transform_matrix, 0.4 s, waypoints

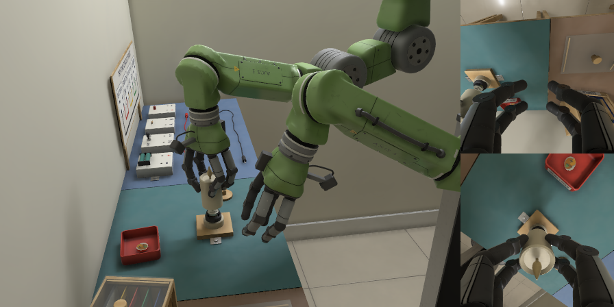R 510 -93 113, 0 0 -100, 68 -73 0, 22, tips 18 -19 145, 18 19 146, -18 21 145, -18 -20 145. L 442 86 130, 42 -5 -91, 12 99 0, 30, tips 18 23 146, 18 -23 147, -18 -22 147, -18 23 147. Base. Camera 540 681 569, -9 -89 -44, -99 12 -5
right matrix: 0.733 0.680 -0.003 0.510 0.680 -0.733 0.002 -0.093 -0.001 -0.004 -1.000 0.113; gripper: 0.022; thumb: 0.018 -0.019 0.145; index: 0.018 0.019 0.146; middle: -0.018 0.021 0.145; ring: -0.018 -0.020 0.145
left matrix: -0.899 0.116 0.422 0.442 0.105 0.993 -0.050 0.086 -0.425 -0.001 -0.905 0.130; gripper: 0.030; thumb: 0.018 0.023 0.146; index: 0.018 -0.023 0.147; middle: -0.018 -0.022 0.147; ring: -0.018 0.023 0.147
base: 0.000 0.000 0.000

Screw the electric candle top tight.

right matrix: 0.730 0.684 -0.004 0.510 0.684 -0.730 0.002 -0.094 -0.001 -0.004 -1.000 0.111; gripper: 0.007; thumb: 0.017 0.011 0.130; index: 0.023 -0.026 0.117; middle: -0.013 -0.025 0.113; ring: -0.013 0.026 0.113
left matrix: -0.899 0.116 0.422 0.441 0.105 0.993 -0.050 0.086 -0.425 -0.001 -0.905 0.130; thumb: 0.018 0.023 0.147; middle: -0.018 -0.023 0.147
